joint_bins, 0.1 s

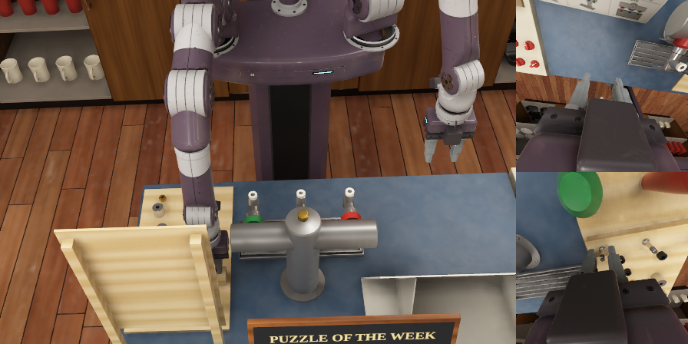R joints 3 75 15 78 0 13 -3, 464 -207 60, -1 0 -100, 1 -100 0, 24. L joints 23 15 29 112 -1 24 -23, 352 315 317, -1 0 -100, -1 -100 0, 44. Torso joints 840. Base. Camera 1235 -33 1326, -64 -4 -76, 0 100 -5

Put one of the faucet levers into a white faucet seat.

128 128 128 128 128 128 128 0 128 128 128 128 128 128 128 119 128 128 128 128
